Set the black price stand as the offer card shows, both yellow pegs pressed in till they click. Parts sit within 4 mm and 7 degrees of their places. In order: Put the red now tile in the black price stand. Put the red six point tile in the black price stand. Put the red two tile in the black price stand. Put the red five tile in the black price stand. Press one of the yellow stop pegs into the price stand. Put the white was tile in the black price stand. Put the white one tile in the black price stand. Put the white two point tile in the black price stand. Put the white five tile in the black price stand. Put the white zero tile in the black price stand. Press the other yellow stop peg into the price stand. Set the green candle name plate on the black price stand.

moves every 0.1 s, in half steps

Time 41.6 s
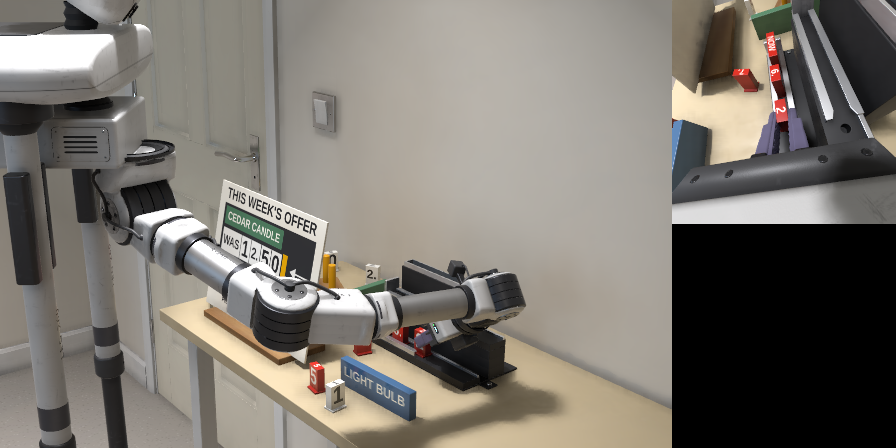C518 R537676627454563562579499561013e480633558

R470506542
R475506535e495502495
R483506524
R485506518
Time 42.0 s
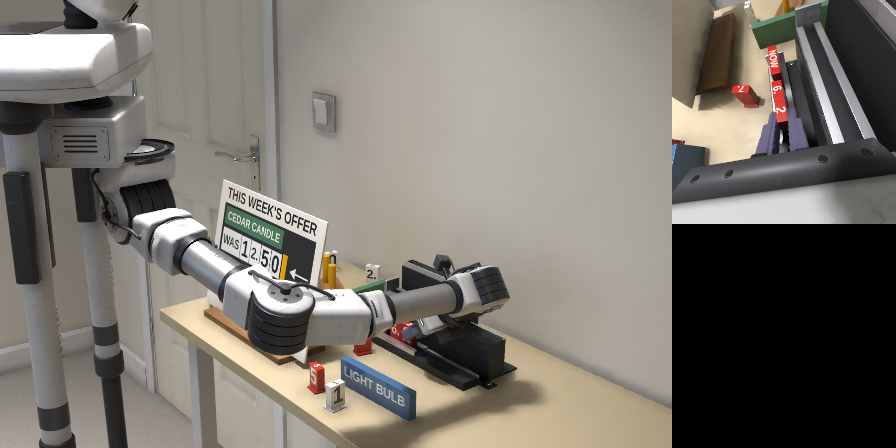C518 R532676634453563562579499561013e479634557

R488506516500500500510
R492506511500500500508
hold
hold
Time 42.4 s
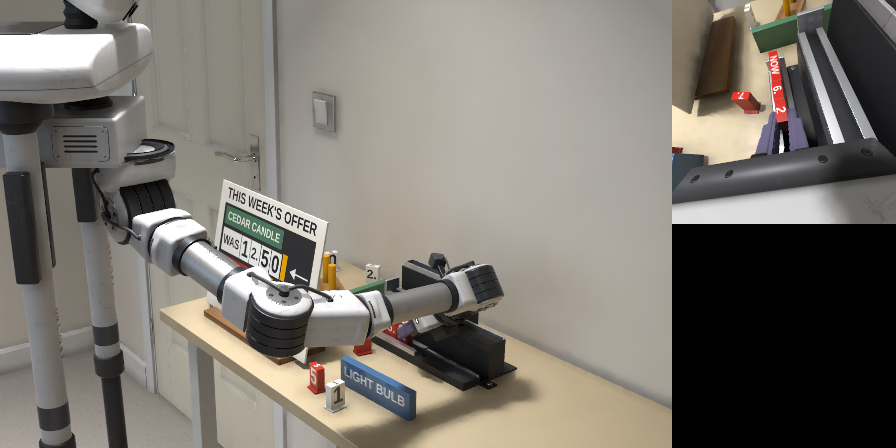C518 R530676636453563562579499561013e478634556

hold
R500500500
hold
hold
R500480500
